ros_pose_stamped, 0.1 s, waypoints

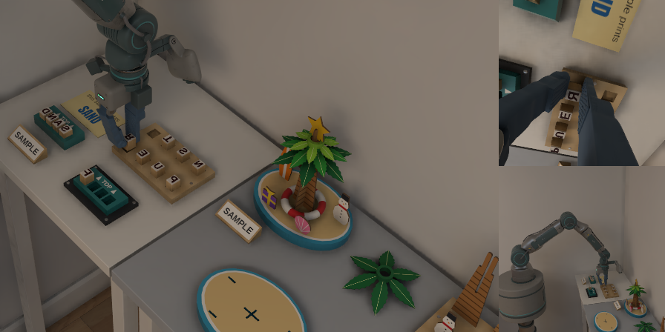R 633 17 855, 0 0 -100, 100 -3 0, 18. Camera -76 -844 1928, 54 44 -71, 69 -72 9
pose: {position: {x: 0.6334, y: 0.0169, z: 0.8551}, orientation: {x: 0.718, y: 0.696, z: 0.001, w: 0.002}}
gripper: {position: 0.0185}

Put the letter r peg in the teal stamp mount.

pose: {position: {x: 0.6328, y: 0.0166, z: 0.8769}, orientation: {x: 0.717, y: 0.697, z: 0.000, w: 0.003}}
gripper: {position: 0.0000}
